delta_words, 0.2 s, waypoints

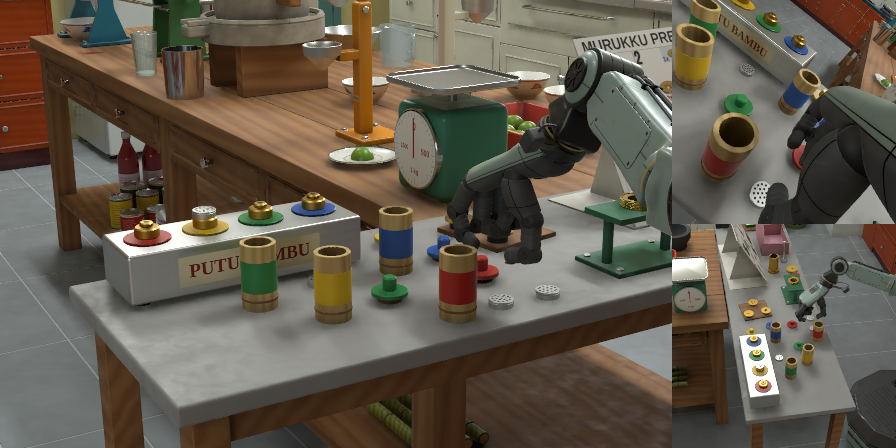R 183 462 1303, -8 99 -6, -61 -1 79, 29, tips 22 23 129, 22 90 131, 8 52 89, -13 49 80. Camera 520, -1 30 95, 100 2 0

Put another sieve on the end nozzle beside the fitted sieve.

R right 10 down 20 near 10 tipnear 1 close 1t500500500m500500500r500500500
